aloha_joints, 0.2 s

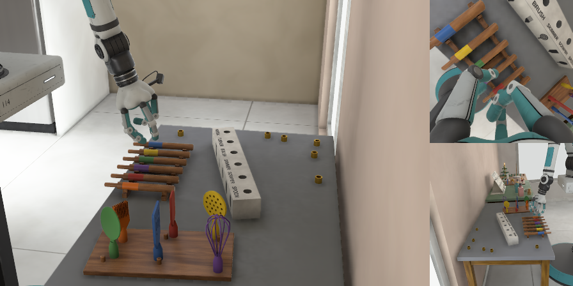R joints -43 25 140 -96 12 -138, 384 236 123, 34 4 -94, 10 -100 0, 37, tips 0 -22 147, -20 7 93, 17 23 147, -17 23 147, -37 -12 147. Torso joints 708. Base. Camera 851 -982 669, -21 89 -41, 97 23 0
[-0.758, 0.433, 2.444, -1.667, 0.212, -2.413, 0.23, 0.000, -0.022, 0.147, -0.020, 0.007, 0.093, 0.017, 0.023, 0.147, -0.017, 0.023, 0.147, -0.037, -0.012, 0.147, 0.708, 0.000, 0.000, 0.000]

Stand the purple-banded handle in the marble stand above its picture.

[-0.758, 0.415, 2.448, -1.603, 0.210, -2.479, 0.23, 0.000, -0.022, 0.147, -0.020, 0.007, 0.093, 0.017, 0.023, 0.147, -0.017, 0.023, 0.147, -0.037, -0.012, 0.147, 0.683, 0.000, 0.000, 0.000]
